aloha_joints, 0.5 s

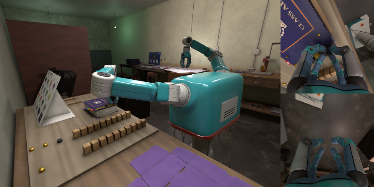R joints 110 76 -61 101 121 -115 86, 389 -292 274, 0 -1 -100, 89 -46 0, 28, tips 0 -21 123, 21 0 123, 0 21 124, -21 0 123. L joints 79 90 -63 107 -76 93 -36, 428 409 84, 0 -1 -100, 30 -95 1, 15, tips 0 15 123, 15 0 122, 0 -14 123, -14 0 122. Torso joints 328. Base. Camera -369 755 410, 78 -56 -30, -59 -81 -1
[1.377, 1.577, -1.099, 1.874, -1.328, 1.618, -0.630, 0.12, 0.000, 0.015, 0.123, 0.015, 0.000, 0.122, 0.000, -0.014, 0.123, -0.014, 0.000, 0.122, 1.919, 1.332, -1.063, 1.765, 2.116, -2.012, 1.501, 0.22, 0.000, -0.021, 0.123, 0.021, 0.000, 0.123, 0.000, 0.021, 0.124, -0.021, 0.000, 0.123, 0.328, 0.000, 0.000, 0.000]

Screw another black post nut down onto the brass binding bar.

[1.347, 1.566, -1.055, 1.870, -1.334, 1.641, -1.728, 0.01, 0.000, -0.001, 0.114, -0.006, 0.000, 0.110, 0.000, 0.008, 0.109, 0.006, 0.000, 0.109, 1.919, 1.334, -1.062, 1.766, 2.116, -2.012, 1.501, 0.22, 0.000, -0.020, 0.123, 0.021, 0.000, 0.123, 0.000, 0.020, 0.124, -0.021, 0.000, 0.123, 0.328, 0.000, 0.000, 0.000]
